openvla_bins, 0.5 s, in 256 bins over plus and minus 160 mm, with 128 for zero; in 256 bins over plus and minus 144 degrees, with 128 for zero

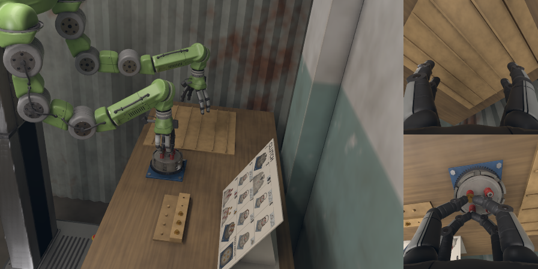R -140 60 1585, 1 87 50, 20 -49 85, 6, tips 19 -11 145, 18 10 146, -18 7 146, -18 -4 146. L -31 -141 1897, -8 86 51, -64 -44 63, 126, tips 18 76 146, 18 -76 146, -18 -71 147, -18 72 147. Base. Camera 975, 8 -86 -51

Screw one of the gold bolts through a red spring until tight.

118 133 119 124 174 155 0 128 128 128 128 128 128 128 128 128 128 128 128 128 128 128 128 128 128 255 128 128 128 128 128 128 128 128 128 128 128 128 128 128 128
